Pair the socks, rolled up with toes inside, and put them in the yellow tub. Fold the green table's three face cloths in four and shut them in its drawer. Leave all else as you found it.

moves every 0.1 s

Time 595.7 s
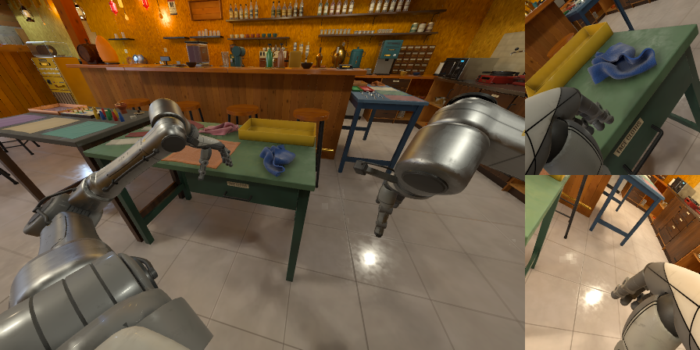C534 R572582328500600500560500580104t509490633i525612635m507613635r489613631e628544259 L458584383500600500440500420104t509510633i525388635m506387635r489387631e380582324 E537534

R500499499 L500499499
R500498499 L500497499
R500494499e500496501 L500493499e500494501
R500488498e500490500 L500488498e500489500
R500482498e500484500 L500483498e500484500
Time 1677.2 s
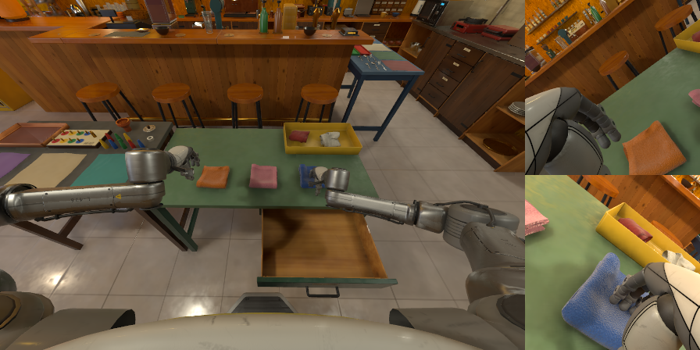C551 R563673379500600507500493600086t510500633i524602635m506602635r489602631e624599291 L436622358501598518499518402042t514478634i525421635m507420635r489420631e356568282 E500550

R500499484i500499500
R500500481501500500500e506501491
R500500479i501498500e507501490
R500500479501500500500e506502489
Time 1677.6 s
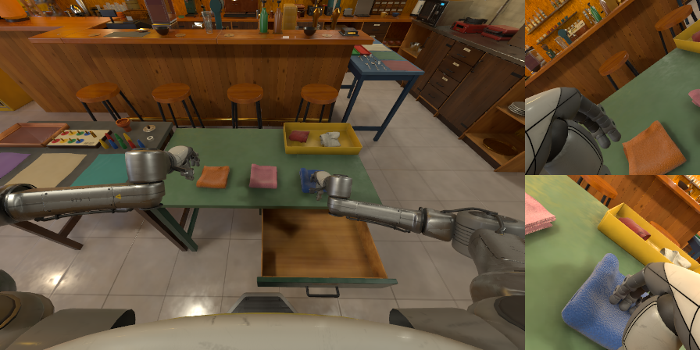C551 R563673372500600508501492600085t510500633i525601635m506602635r489602631e627599287 L436622358501598518499518402042t514478634i525421635m507420635r489420631e356568282 E500550

R500501479501500500500m501499501e505504488
R500501481502500500500e505504489
R500501482
R500501484501500500500m500498500
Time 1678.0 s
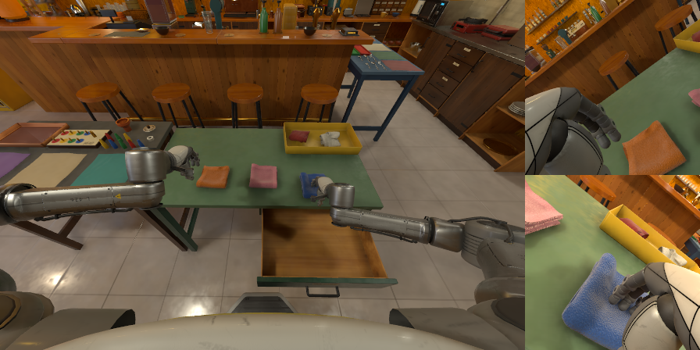C551 R562673365500599511501489599085t510500633i525601635m507602636r489602631e629600282 L436621358501598518499518402042t514478634i525421635m507420635r489420631e356568282 E500550

R500502485502500500500
R500503486506500500500
R500504486509500500500
R500505487511500500500
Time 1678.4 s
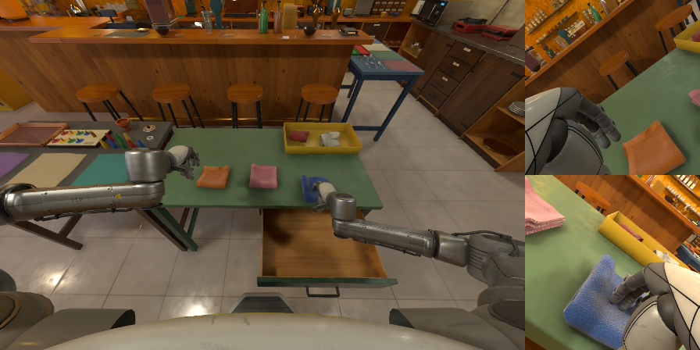C551 R562674360500598520501480598085t510500633i525601635m507602636r489602631e631604275 L436621358501598518499518402042t514478634i525421635m507420635r489420631e356568282 E500550

R501506488511500500500
R501507489512500500500i499500500m499498499e497515479
R500507489512500500500
R499507488512500500500
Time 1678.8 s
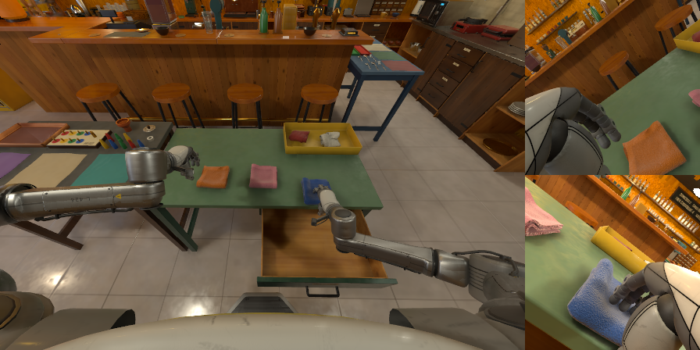C551 R563677356501593536501464593084t510500633i524601635m506601635r489602631e630611266 L436622358501598518499518402042t514478634i525421635m507420635r489420631e356568282 E500550

R500506488511500500500m500499500
R500506488511500500500i500499500
R500506489511500500500
R500505490511500500500
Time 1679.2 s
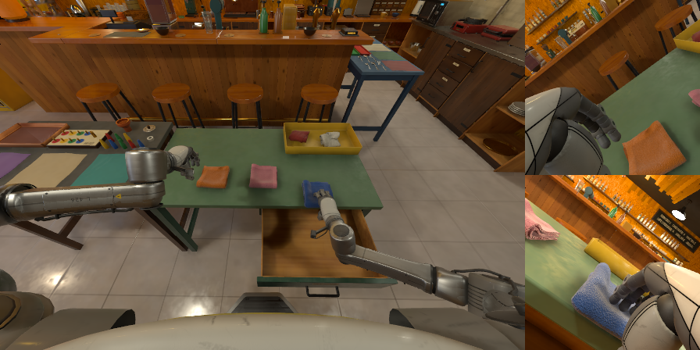C551 R563679353501586550501450586085t510500633i524602635m506601635r489602631e628616257 L436622358501598518499518402042t514478634i525421635m507420635r489420631e356568283 E500550

R500505492509500500500
R499504493507500500500
R500503495505500500500m501499501
hold
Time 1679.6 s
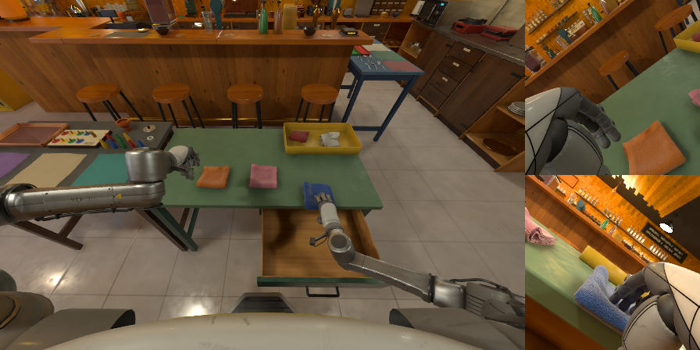C551 R563680351501581558501442581085t510500633i525602635m507601635r489602631e626619252 L436622358501598518499518402042t514478634i525421635m507420635r489420631e356568283 E500550

R500500499i501498501
Rm500499500
hold
Ri500498500
R500499496
R500499493499499500500t500501501i500498500e504496500
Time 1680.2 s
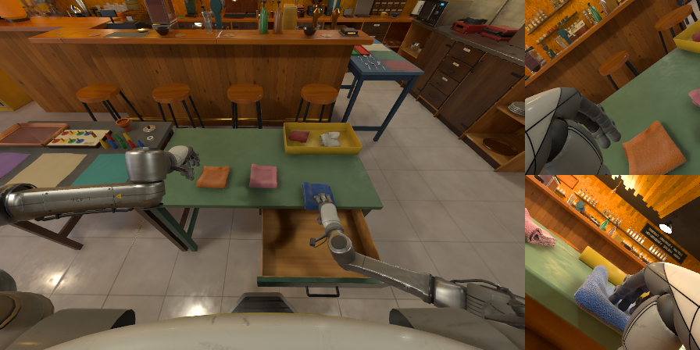C551 R563680350501581558501442581084t510500633i525601636m507601636r489602631e626619252 L436622358501598518499518402042t514478634i525421635m507420635r489420631e356568283 E500550

R501499489497499500500e505495499
R501499489496500500500t500501500e505495497
R501498490497500501500m500498500e504496497
R501496494498500501500r500499500
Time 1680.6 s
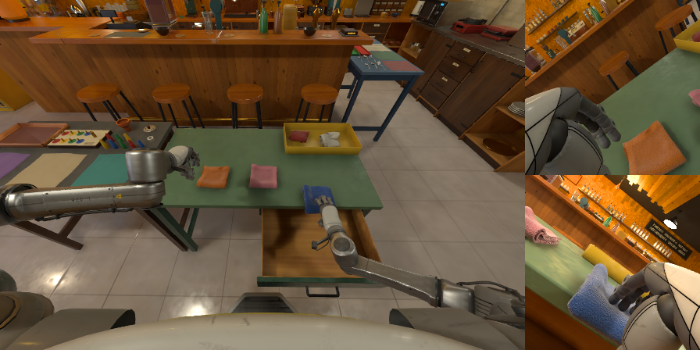C550 R563680346500584555501445584083t511502634i525601636m507601636r489602631e628617251 L436622358501598518499518402042t514478634i525421635m507420635r489420631e356568283 E500550

R500493498501500500500i500499500m500499500
R500492503503500500500t500501500i500499500m500499500
R500495508505500500500r500499500
R500497513505500500500i500499500m500499500
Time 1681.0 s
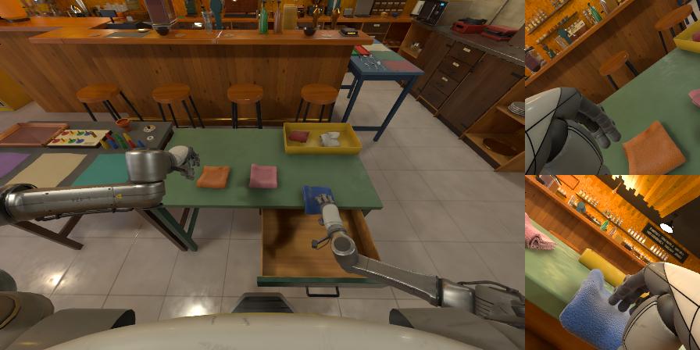C550 R563677348500581558501442581082t511502634i525600636m507600636r489601631e628617251 L436622358501598518499518402042t514478634i525421635m507420635r489420631e356568283 E500550

R500499516506500500500
R500500517506500500500t500501500m500499500r500499500
R500500513505500500500i500499500
R500499509504500500500t500503500m500499500r500499500
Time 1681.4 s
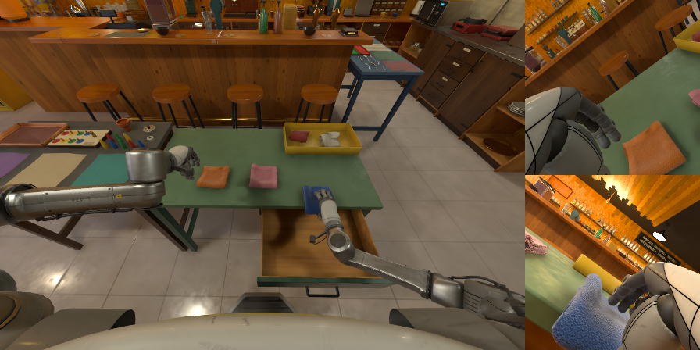C551 R563677355500577564501436577080t511503634i525599636m507599636r489600631e626619254 L436622358501598518499518402042t514478634i525421635m507420635r489420631e356568282 E500550

R500498504504500500500t500502500r500496500
Rt500506500i500497500m500498499r500494500
R500497499502500500500t500502500i500499500m500499500r500499500
R501496499t501504500i500496500m500496500r500498500
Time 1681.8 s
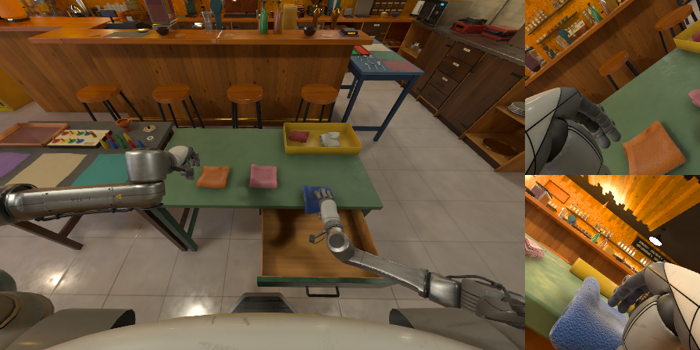C551 R563676356500574567501433574074t511507634i525597636m507598635r489596631e625620254 L436622358501598518499518402042t514478634i525421635m507420635r489420631e356568283 E500550

R501495499502500500500t501504500i500495500m500495500r500496500
R501495499t501505500m500495500
R500496499i500495500m500495500r500496500
R500497499t500505500i500498500m500499500r500495500
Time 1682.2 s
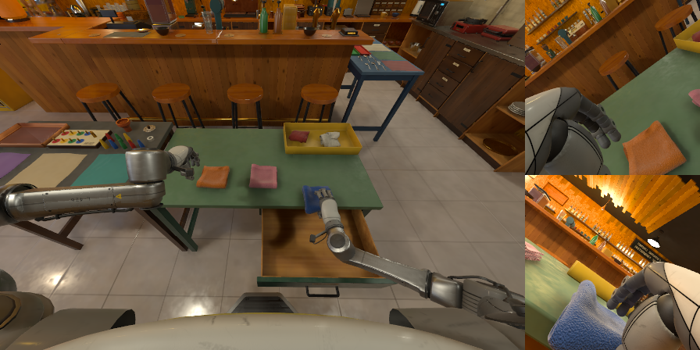C551 R563675356500573568501432573063t512512634i525591636m507591635r489591631e625620254 L436622358501598518499518402042t514478634i525421635m507420635r489420631e356568283 E500550

Rt500501500m500499500r500499500
Rt500503500i500498500m500499500r500498500
Rt500499500i500499500r500501500
Rr500501500
R500499499501500500500t500501500i500499500m500498500r500499500
R501497498t500502500m500499500r500497500
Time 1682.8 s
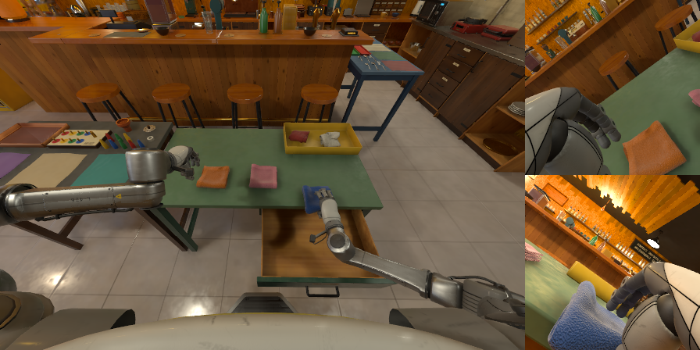C551 R563675356500573568501432573060t512513634i525589636m507589635r489589631e625620254 L436622358501598518499518402042t514478634i525421635m507420635r489420631e356568283 E500550

R501496496501500500500t500507500i500496500m500498500r500495500e503497502
R501495496502500500500t500503500i500497500m500497500r500498500
R501496496t501504500i500495500m500495500r500496500
R501496496501500500500t501504500i500495500m500495500r500496500
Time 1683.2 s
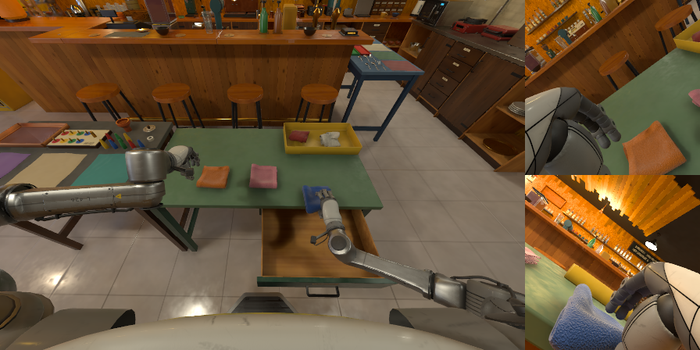C551 R563673354500572570501430572051t513518634i525584636m507585635r489584631e626619254 L436622358501598518499518402042t514478634i525421635m507420635r489420631e356568283 E500550

R501496497502500500500i500495500m500495500r500495500
Rt501503500i500495500m500495500r500496500
R500498498t500503500i500495500m500495500r500495500
R500498498501500500500t501503500i500495500m500495500r500496500
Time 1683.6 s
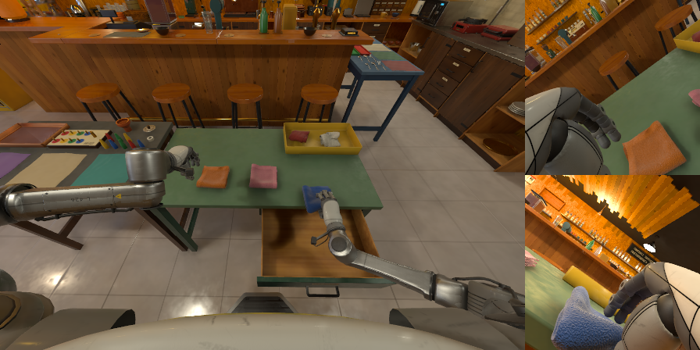C551 R563672354500571571501429571041t514521634i525578636m507579635r489578631e627619253 L436622358501598518499518402042t514478634i525421635m507420635r489420631e356568283 E500550

Rt501503500i500495500m500495500r500495500
R501499499501500500500t501504500i500496500m500495500r500496500
R501498499501500500500t501505500i500496500m500495500r500495500
Ri500496500m500495500r500496500
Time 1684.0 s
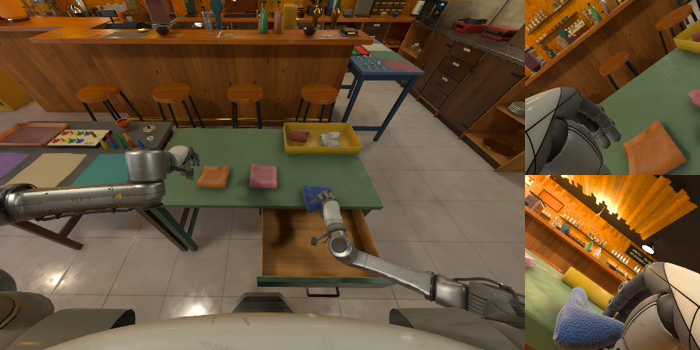C551 R564672354500570572501428570030t515526634i525572636m507573635r489573631e627619253 L436622358501598518499518402042t514478634i525421635m507420635r489420631e356568283 E500550

R500499499501500500500t501504500
Rt501503500i500497500m500496500r500497500
Rt501504500i500497500m500497500r500497500
R501499499
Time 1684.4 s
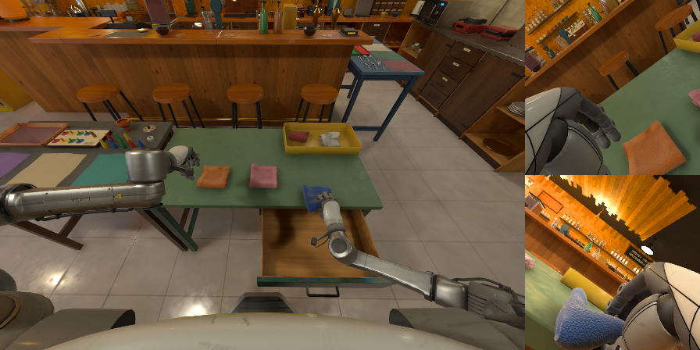C551 R564672354500569572501428569022t515530634i525568636m507568635r489569631e627619253 L436622358501598518499518402042t514478634i525421635m507420635r489420631e356568283 E500550

Rt501504500
Rt500501500i500499500r500499500
Rt500506499i499495499m500497499r500495500
Rt501513496i499491497m500495498r500493500
R500499499t501517495i499490497m500494498
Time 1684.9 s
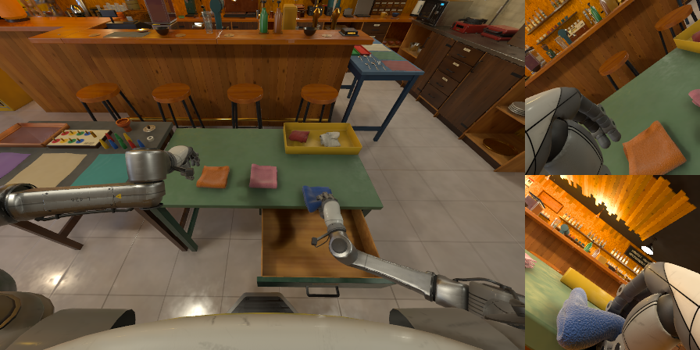C551 R564672354500569572501428569015t516534633i524564635m507566635r489564632e627619253 L436622358501598518499518402042t514478634i525421635m507420635r489420631e356568283 E500550

Rt501514496
Rt501512497i499493498
Rt501513496i499492498m499496499r500498500
R500499498t501513496m499495499
Rt501513496i499491497r500497499
R501499498t501514496m500495498
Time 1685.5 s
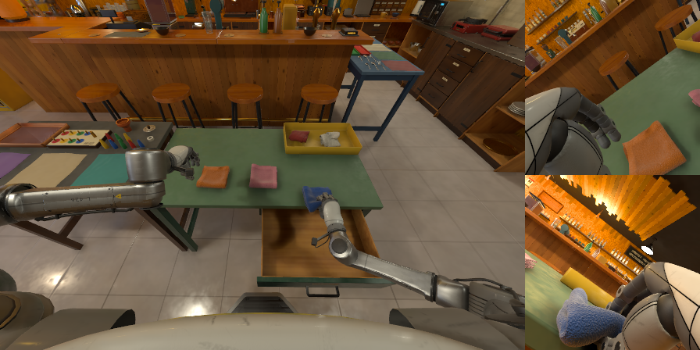C551 R564672353500569572501428569011t516536633i525563635m506564635r489561632e627619252 L436622358501598518499518402042t514478634i525421635m507420635r489420631e356568283 E500550

Rt501514496i499491497m500495498
Rt501514495r500498500
Rt501515495
Rt501515495
Rt501515495r500498499
Rt501515495
Rt501515495
Rt501515495
Rt501515495
Rt501515495
Rt501515495m500495498
R500499498t501515495
R500496497t501515495
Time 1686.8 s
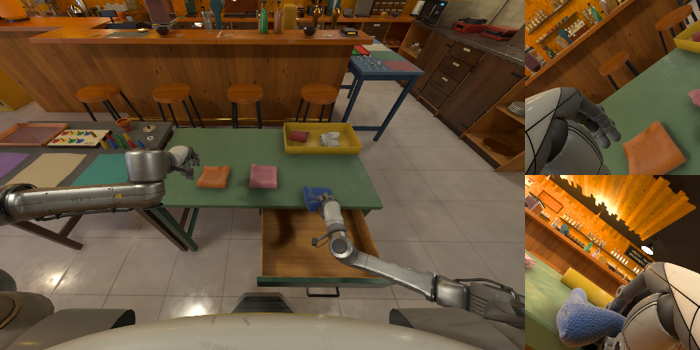C551 R564672353500569572501428569010t516536633i525562635m506563635r489560632e627618252 L436622358501598518499518402042t514478634i525421635m507420635r489420631e356568283 E500550

R500492496t501515495
R500487495t501515495
R501484493501500500500t501515495
R501482490t501515495
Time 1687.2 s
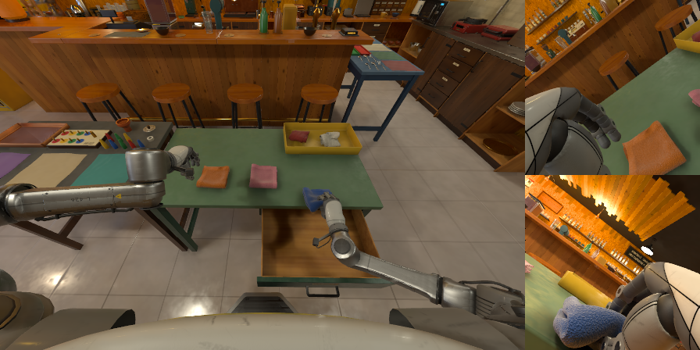C551 R564667351500569572501428569010t516536633i525562635m507563635r489559632e629617250 L436622358501598518499518402042t514478634i525421635m507420635r489420631e356568283 E500550

R501482487t501515495
R501483486t501515495
R502486485t501515495e508492494
R504489483t501515495e509490493
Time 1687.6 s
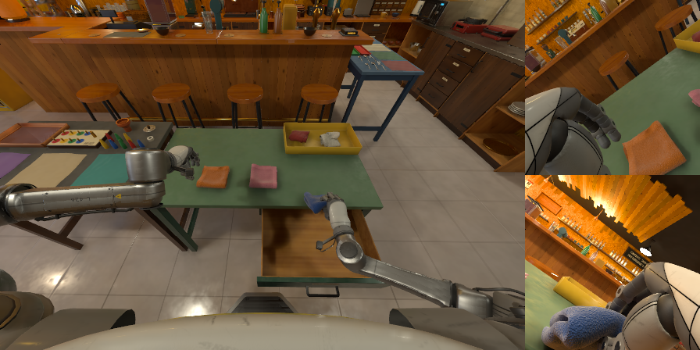C550 R565661346500569573501427569010t516537633i525563635m507563635r489559632e632614247 L436622358501598518499518402042t514478634i525421635m507420635r489420631e356568283 E500550

R506490481t501515496
R509491479t501515496
R511492478500500500500t501515495
R512493479t501515495i498490497m500494498r500498500
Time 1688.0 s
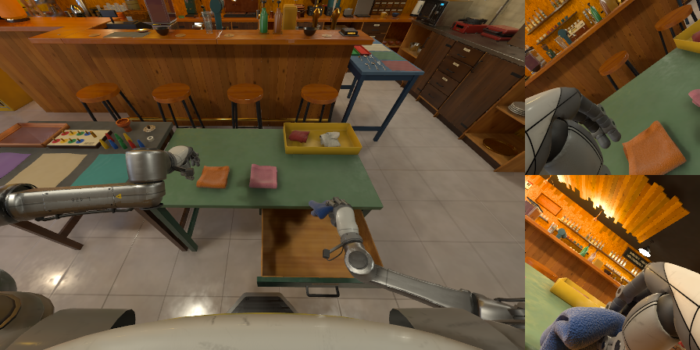C550 R568657338500569572501428569010t516537634i525563635m507564635r489559632e637609241 L436622358501598518499518402042t514478634i525421635m507420635r489420631e356568283 E500550

R513495480499500500500t501515495
R513498481t501515495
R514500482499500500500t501516495r500497499
R515502482498500500500t501516495i499490496m499494498e510484493
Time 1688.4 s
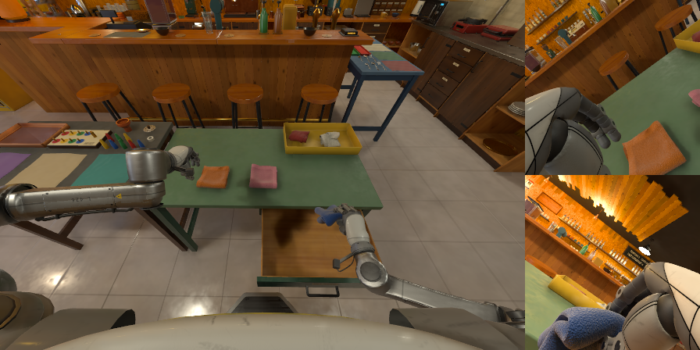C550 R573656330500570571500429570010t516536634i525562635m507563635r489559632e641603236 L436622358501598518499518402042t514478634i525421635m507420635r489420631e356568283 E500550

R517502483t501516495
R519505483498500500500t501516495
R519506484498500500500t501516495
R519507486498500499500t501516495
